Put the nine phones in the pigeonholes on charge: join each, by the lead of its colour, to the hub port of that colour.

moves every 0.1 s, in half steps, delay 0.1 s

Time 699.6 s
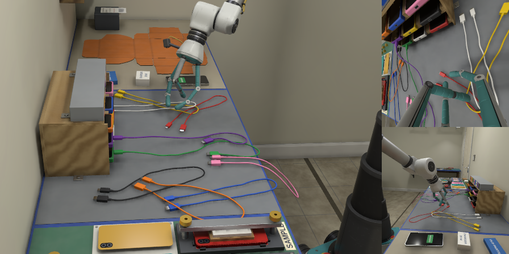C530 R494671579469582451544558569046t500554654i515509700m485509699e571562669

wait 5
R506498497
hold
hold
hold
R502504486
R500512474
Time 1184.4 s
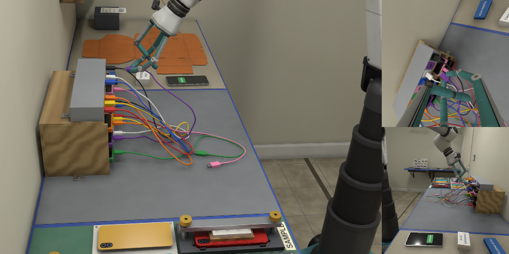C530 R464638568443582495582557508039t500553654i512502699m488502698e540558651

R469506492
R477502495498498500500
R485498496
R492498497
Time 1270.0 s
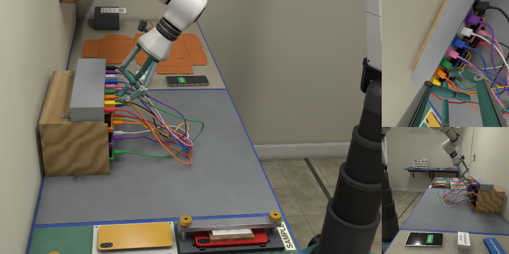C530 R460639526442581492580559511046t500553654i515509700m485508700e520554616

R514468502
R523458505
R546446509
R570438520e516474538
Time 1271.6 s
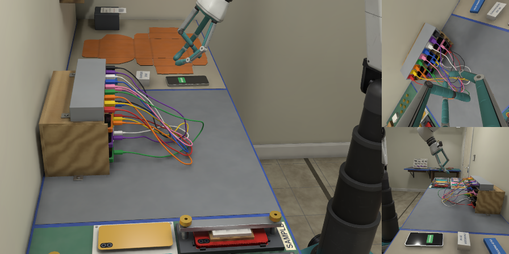C530 R497623557445583492581555519046t500553654i515509700m485508700e541552652

R519498517
R514498510
hold
R506496501
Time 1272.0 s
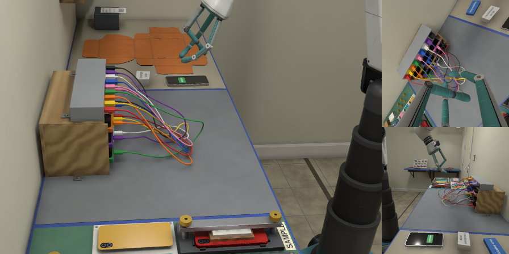C530 R500623560446584492582554520046t500553654i515509700m485508700e542553654

hold
hold
Rt500438544i498499500m502499500
Rt500430545i503502500m497502500
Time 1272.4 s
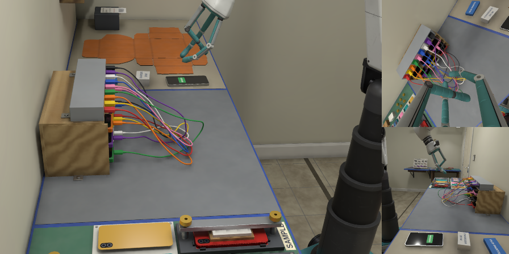C530 R500623561446584493582554520044t500550657i515509700m485508700e543553654

Rt500448526i508505500m492505500
Rt500470505i513507500m487508500
Rt500476502i514508500m486508500
Rt500476501i515509500m486508500
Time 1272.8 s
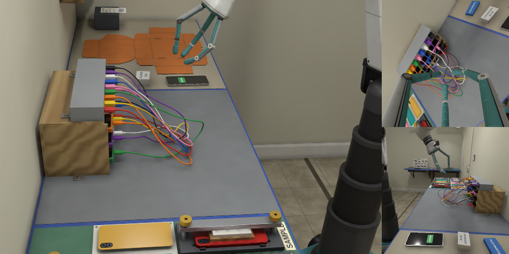C530 R500623561446584493582554520049t500470699i528516700m472516700e543553654

Rt500481500i515509500m486508500
Rt500483500i515509500m485509500
Rt500484500i514508500m485509500
Rt500484500i514508500m485509500
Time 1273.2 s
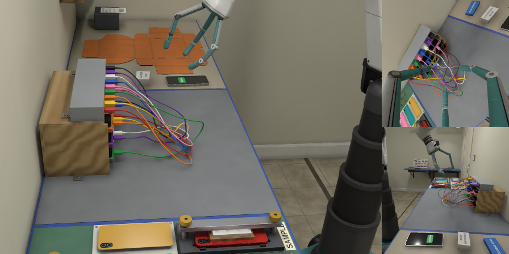C530 R500623561446584493582554520096t500445700i547527700m453527700e543553654

Rt500484500i515508500m485509500
Rt500484500i515509499m485508499
Rt500484500i515509499m486508499
Rt500485500i514509500m486508500
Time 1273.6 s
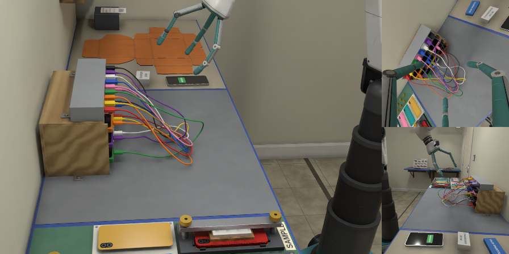C530 R500623561446584493582554520136t500425700i564537700m436537700e543553654

Rt500485500i513508500m487508500
Ri511506500m488507500
Rt500492500
hold
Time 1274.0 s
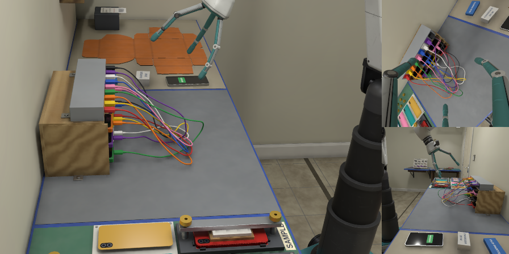C530 R500623561446584493582554520175t500407700i582548699m417548700e543553654

hold
hold
hold
hold
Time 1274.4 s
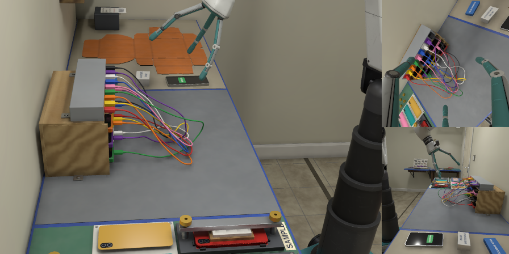C530 R500623561446584493582554520175t500404700i583548700m416548700e543553654

hold
hold
hold
hold
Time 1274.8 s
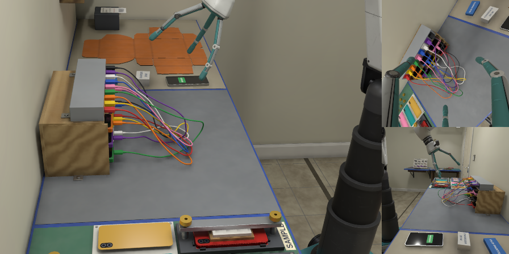C530 R500623561446584493582554520175t500404700i583548700m416548700e543553654

done
